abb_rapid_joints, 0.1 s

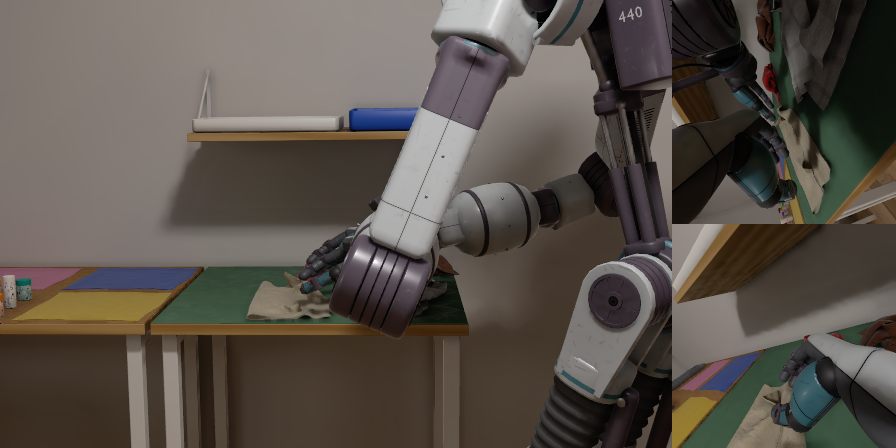R joints 40 35 -69 104 -34 -59 154, 674 -29 822, 64 58 -50, 71 -70 10, 39, tips 21 28 153, 29 87 154, 6 87 154. L joints 17 31 -50 119 -37 -63 -2, 550 108 822, 65 58 -50, -67 74 -1, 39, tips 21 -28 153, 30 -87 154, 6 -87 155. Torso joints 541. Base. Camera -784 1398 1202, 69 -71 -14, -72 -70 -1
T_ROB_R: MoveAbsJ [40.0,35.1,-69.1,103.6,-33.8,-59.1,153.7], vmax, fine, tool0;
T_ROB_R: g_MoveTo 38.6;
T_ROB_R: Set_thumb [21.0,28.1,153.0];
T_ROB_R: Set_index [29.4,87.4,154.0];
T_ROB_R: Set_middle [6.2,86.8,154.4];
T_ROB_L: MoveAbsJ [17.2,30.9,-50.0,119.5,-37.0,-63.3,-1.6], vmax, fine, tool0;
T_ROB_L: g_MoveTo 38.7;
T_ROB_L: Set_thumb [21.4,-28.2,153.1];
T_ROB_L: Set_index [29.8,-87.1,154.5];
T_ROB_L: Set_middle [6.1,-87.4,154.7];
Set_torso [540.6];
Set_base [0.0,0.0,0.0];

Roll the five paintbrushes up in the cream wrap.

T_ROB_R: MoveAbsJ [40.1,35.5,-69.0,104.3,-33.5,-59.4,153.4], vmax, fine, tool0;
T_ROB_R: g_MoveTo 38.8;
T_ROB_R: Set_thumb [21.0,28.3,153.0];
T_ROB_R: Set_index [29.4,88.3,154.3];
T_ROB_R: Set_middle [6.2,86.5,154.6];
T_ROB_L: MoveAbsJ [17.4,30.8,-50.1,119.9,-36.7,-63.9,-2.2], vmax, fine, tool0;
T_ROB_L: g_MoveTo 38.5;
T_ROB_L: Set_thumb [21.3,-27.7,153.0];
T_ROB_L: Set_index [30.1,-87.5,154.6];
T_ROB_L: Set_middle [6.0,-87.4,154.9];
Set_base [0.1,-0.2,0.0];
